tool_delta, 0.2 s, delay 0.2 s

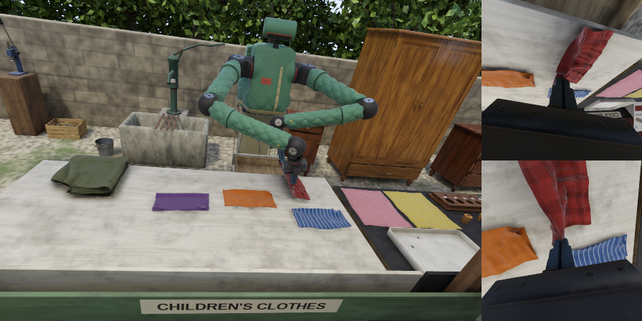R 346 648 1013, 20 97 13, 98 -21 7, 3. L 312 634 1193, 24 86 -45, 97 -20 13, 2. Base. Camera 1565, 6 48 87, 99 -12 0

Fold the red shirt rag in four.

R500498502501500500503 L501499501500500500498 B500500500
